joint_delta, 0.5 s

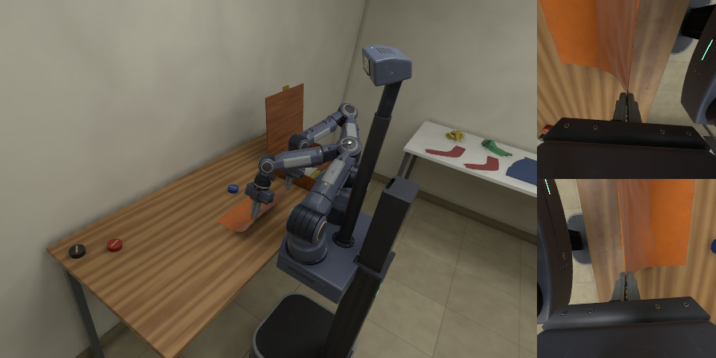R joints 45 47 79 130 -64 68 -17, 319 -122 150, 0 14 -99, 100 2 1, 2. L joints -87 82 -92 127 -126 -67 -123, 317 137 151, -1 25 -97, -100 -1 0, 2. Torso joints 591. Base. Camera -251 997 1006, 43 -71 -55, -81 -57 11

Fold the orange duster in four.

R490515484476504512487498 L523508507480504490502498 B500500500
